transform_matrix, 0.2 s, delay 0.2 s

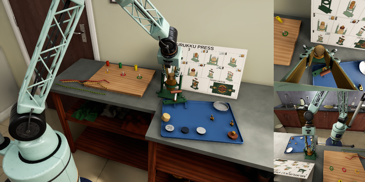R 678 -508 172, 50 0 -87, -2 -100 0, 41. Base. Camera -412 -680 806, 77 29 -57, 33 -94 -3
matrix: 0.867 -0.018 0.497 0.678 -0.017 -1.000 -0.005 -0.508 0.497 -0.004 -0.868 0.172; gripper: 0.041
base: 0.000 0.000 0.000

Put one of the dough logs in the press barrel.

matrix: 0.867 -0.018 0.497 0.678 -0.017 -1.000 -0.005 -0.508 0.497 -0.004 -0.868 0.171; gripper: 0.053
